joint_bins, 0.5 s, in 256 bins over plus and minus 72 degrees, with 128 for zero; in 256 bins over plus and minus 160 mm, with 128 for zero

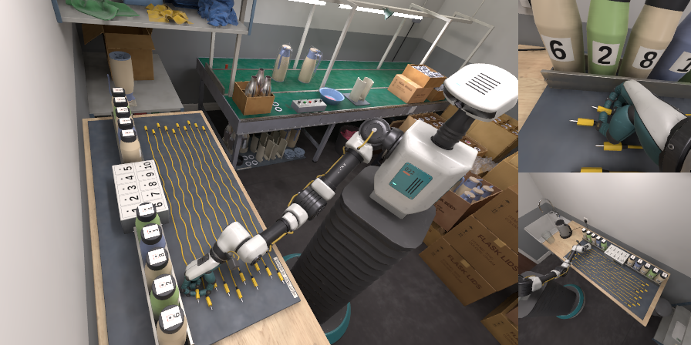R joints 38 5 56 1 -48 46, 687 -265 8, 31 38 -87, 79 -61 1, 0, tips 20 36 105, 19 56 105, 6 44 68, -10 40 60, -21 40 55. Torso joints 427. Base. Camera 908 -45 870, -62 -38 -68, -67 72 21

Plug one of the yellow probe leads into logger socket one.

127 128 135 128 121 128 0 128 130 127 128 128 128 128 128 126 128 128 127 127 128 126 128 128 128 128
